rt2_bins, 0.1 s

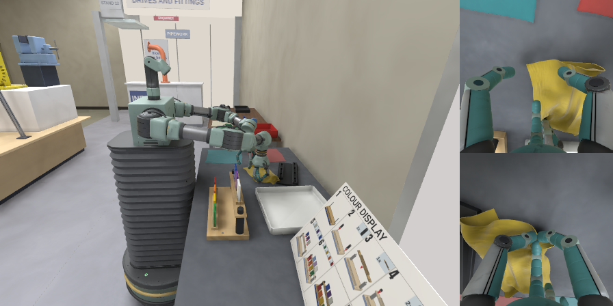R 584 -95 16, 0 0 -100, -92 40 0, 2, tips 0 -7 144, 7 5 144, -9 6 143. L 537 65 42, 0 0 -100, 79 62 0, 79, tips 0 48 147, 41 -24 147, -41 -24 146. Base. Camera 314 -1198 617, 8 93 -37, 100 -8 1

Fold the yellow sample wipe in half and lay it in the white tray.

0 128 128 128 128 128 119 251 128 128 128 128 128 128 128 128 128 128 127 127 128 127 135 112 128 128 128 128 128 128 128 128 128 128 128 128
